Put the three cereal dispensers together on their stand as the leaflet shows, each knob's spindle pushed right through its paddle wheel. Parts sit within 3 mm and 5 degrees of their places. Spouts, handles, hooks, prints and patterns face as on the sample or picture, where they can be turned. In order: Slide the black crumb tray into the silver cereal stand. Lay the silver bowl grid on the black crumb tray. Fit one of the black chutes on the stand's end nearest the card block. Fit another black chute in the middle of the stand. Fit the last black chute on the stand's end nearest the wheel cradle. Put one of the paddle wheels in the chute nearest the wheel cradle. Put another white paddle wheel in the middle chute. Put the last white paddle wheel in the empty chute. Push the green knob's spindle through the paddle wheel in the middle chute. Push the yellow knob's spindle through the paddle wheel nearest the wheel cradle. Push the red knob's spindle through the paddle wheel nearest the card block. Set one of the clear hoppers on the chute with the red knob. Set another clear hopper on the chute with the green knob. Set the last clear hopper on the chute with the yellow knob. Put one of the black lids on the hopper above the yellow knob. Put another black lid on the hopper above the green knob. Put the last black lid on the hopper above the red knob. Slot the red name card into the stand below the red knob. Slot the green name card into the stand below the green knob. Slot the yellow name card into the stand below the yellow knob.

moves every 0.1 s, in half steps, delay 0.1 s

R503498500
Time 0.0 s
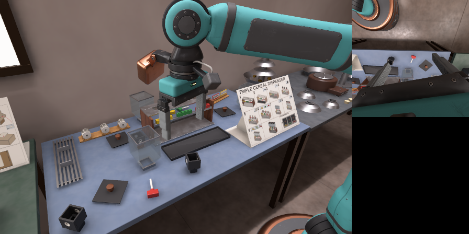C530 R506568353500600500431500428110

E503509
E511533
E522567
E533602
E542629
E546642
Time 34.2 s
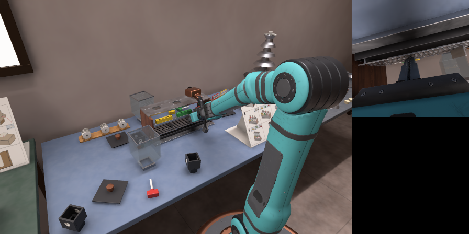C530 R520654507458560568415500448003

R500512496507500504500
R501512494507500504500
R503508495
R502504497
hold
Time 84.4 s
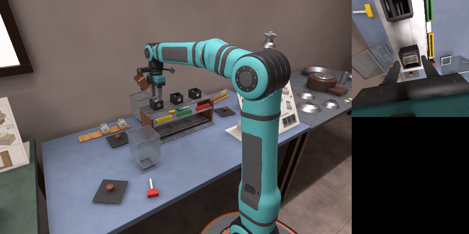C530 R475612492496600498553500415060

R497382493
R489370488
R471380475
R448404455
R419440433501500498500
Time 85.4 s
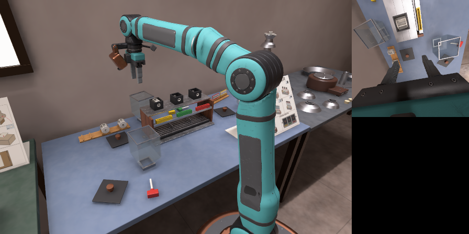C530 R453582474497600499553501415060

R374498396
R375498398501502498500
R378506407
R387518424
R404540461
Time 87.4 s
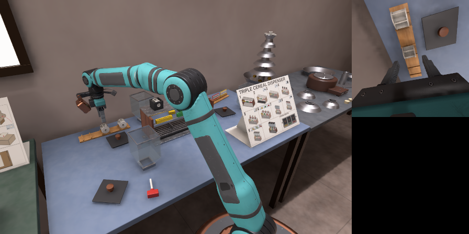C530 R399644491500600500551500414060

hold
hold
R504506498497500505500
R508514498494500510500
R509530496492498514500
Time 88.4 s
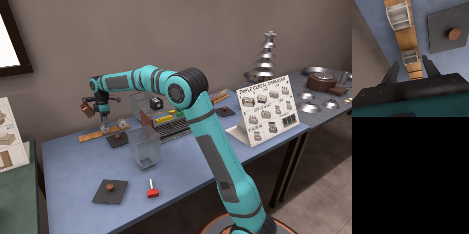C530 R400653492492600495552500414060

hold
hold
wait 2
R501498498500500500460
R501498498500500500460
R501498498500500500460
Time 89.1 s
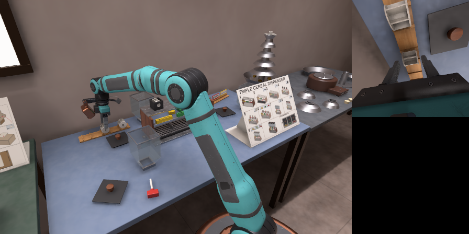C530 R400654492491599495552500414046

R503496499500500500461
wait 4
R501494498
R501486498
R509470501
R520450502
R541428506
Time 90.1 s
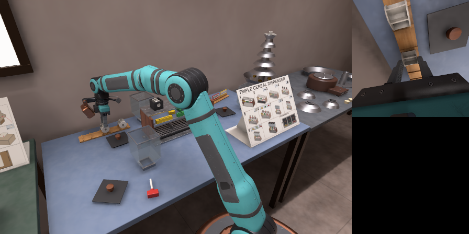C530 R400652492492599495552500414039

R563410508501500498500
R586398512
R601394515502500497500
R607390516
R609390517502500497500
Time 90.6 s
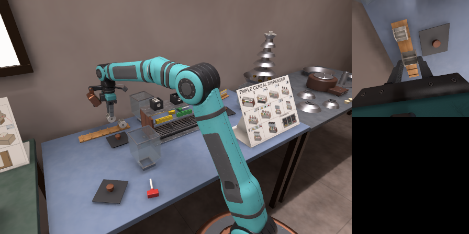C530 R413635494492600495552500414039

R612388516
R612390516502500497500
R613390517502500497500
R613396517
R618408518502500497500
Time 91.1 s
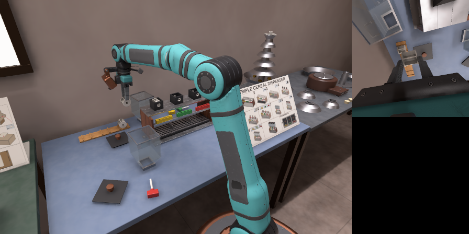C530 R436612497494600496552500415039

R627424518502500497500
R636446519503500495500
R645466520
R649484520501500494500
R654492521
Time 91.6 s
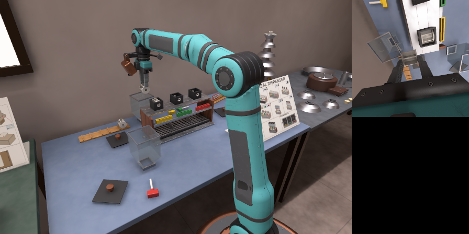C530 R462598502496600498552500415039

R651496522503500495500
R645500520
R625508518503500495500
R598518513
R565524509
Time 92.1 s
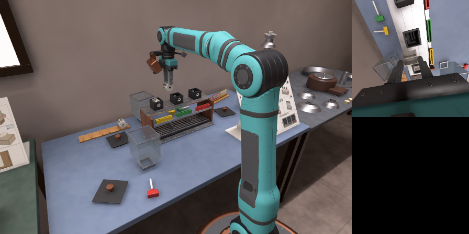C530 R493597506498600499552500415039

R536526503
R516518500
R504510498
hold
R499498497
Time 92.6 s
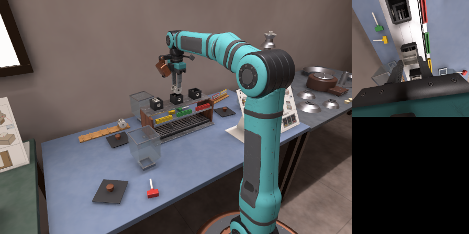C530 R501602508500600499552500415039

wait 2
R499502497
R499506497502498501500
R500518496
R500526496501498503500
R500536496
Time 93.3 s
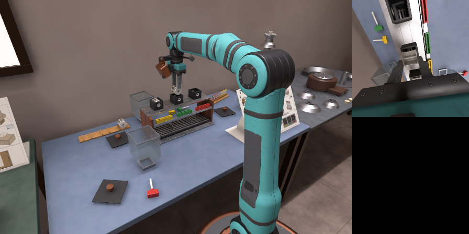C530 R501604508499600500553500415039

R501542498498500503500
R501542498
R501536498
R501526498
R499516497
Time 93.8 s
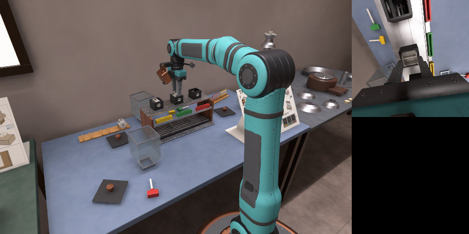C530 R501612508498600499553500415039

hold
hold
hold
hold
R501498498500500500510
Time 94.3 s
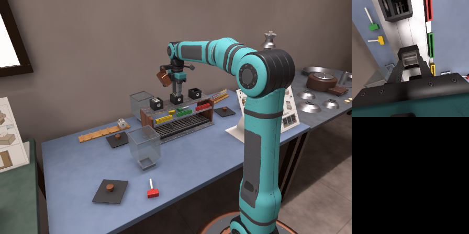C530 R501615508497600499553500415039

R501498498500500500504
R501496498
R499492497
R499490497
hold
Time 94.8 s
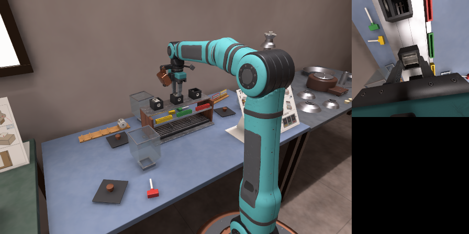C530 R501614508497600499553500415043

hold
hold
R500486496500500500517
R499470494
R495442490
R489416484
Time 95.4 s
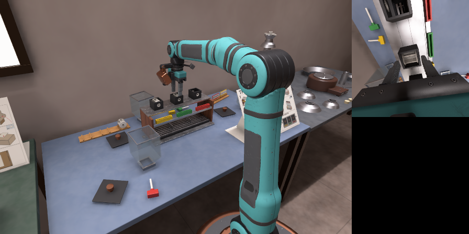C530 R501612507498600498553500415060

R482386472
R476366464
R470352458
R469350455
R466352453501500498500
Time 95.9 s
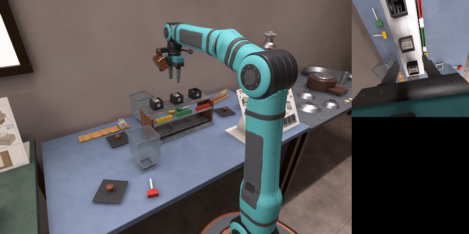C530 R497590502497600499553500415060

R460362447
R450380433501502498500
R437404416501504498500
R424428399502506497500
R413448386502506497500
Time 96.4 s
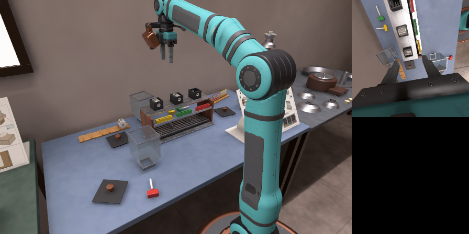C530 R488563491498600500552501415060

R408460382502508497500
R406470383502508497500
R409488402
R412514431501504498500
R419552474500500500500
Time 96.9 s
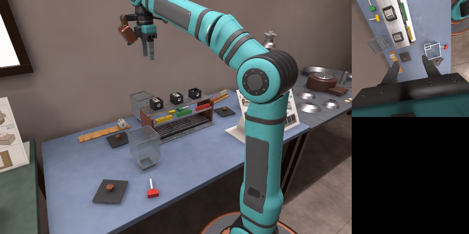C530 R470555468502600502548501412060

R425584509498498499500
R430608537497496501500
R433620552499494502500
R434626562499494502500
R435628562501494503500
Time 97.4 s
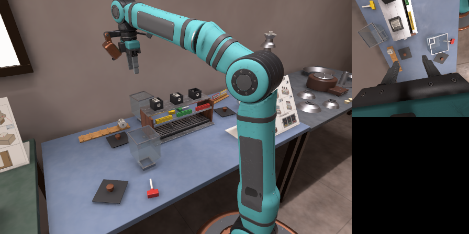C530 R453571469502600501549500413060

R437630563
R438630563502496501500
R442630563
R443630564
R443632564500498500500
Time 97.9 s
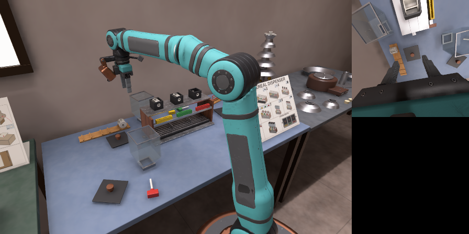C530 R440599482502600501552500414060

R446630563
R444632565
R445630563
R449622560
R453610553503500499500
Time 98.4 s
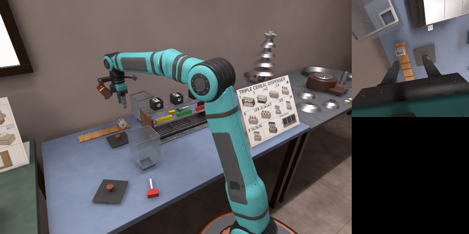C530 R428627496502600501552500415060

R465584542
R475560529
R489530514
R496512507
R500500500
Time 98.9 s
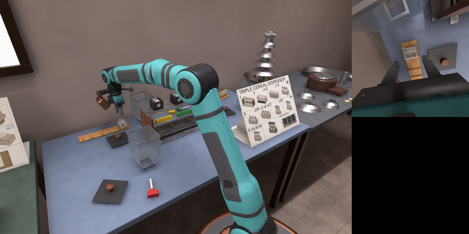C530 R420645505503600502552500415060

hold
hold
R504504500496502507500
R507514500490502513500
R510530499487502518500
R508540498487500518500
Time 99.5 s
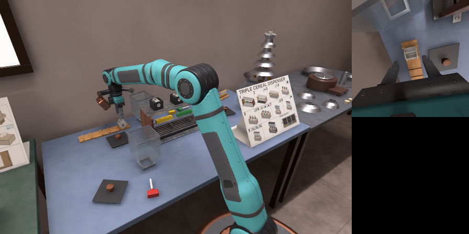C530 R420646505500600500552500414060

R504538498492500514500
R502530497
R501516498
hold
R501504498499500502500
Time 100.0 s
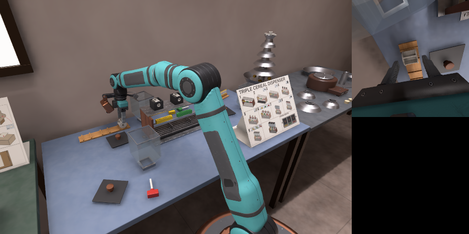C530 R421653505492600494552499414060

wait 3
R500504500
R500506500
R498506499500502504500
R499508497
hold
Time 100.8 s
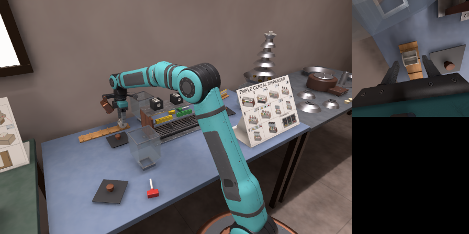C530 R421653505493600495551499414060

hold
hold
R500506500497500505460
R500506500499500506460
R500506500499500506460
R499506497499500506490
